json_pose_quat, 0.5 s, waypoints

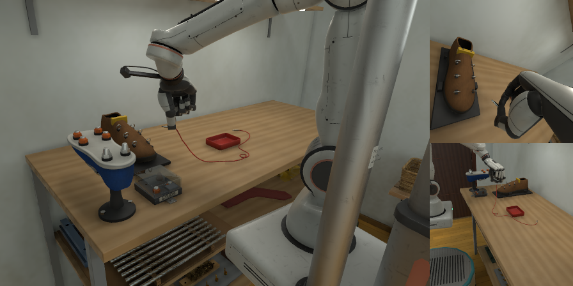R 541 132 133, -1 -8 -100, 83 -56 4, 0, tips 25 57 155, 27 75 157, 10 63 93, -14 60 82, -31 58 75. Base. Camera -252 546 445, 75 -55 -37, -58 -82 4
{"arm": {"position": [0.541, 0.132, 0.133], "rotation": [0.034, 0.882, 0.469, -0.025], "gripper": 0.000, "thumb": [0.025, 0.057, 0.155], "index": [0.027, 0.075, 0.157], "middle": [0.010, 0.063, 0.093], "ring": [-0.014, 0.060, 0.082], "little": [-0.031, 0.058, 0.075]}, "base": [0.000, 0.000, 0.000]}

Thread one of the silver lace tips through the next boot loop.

{"arm": {"position": [0.514, 0.181, 0.203], "rotation": [0.015, 0.946, 0.323, -0.014], "thumb": [0.025, 0.061, 0.153], "index": [0.027, 0.072, 0.156], "middle": [0.009, 0.063, 0.093], "ring": [-0.015, 0.060, 0.082], "little": [-0.030, 0.058, 0.075]}}
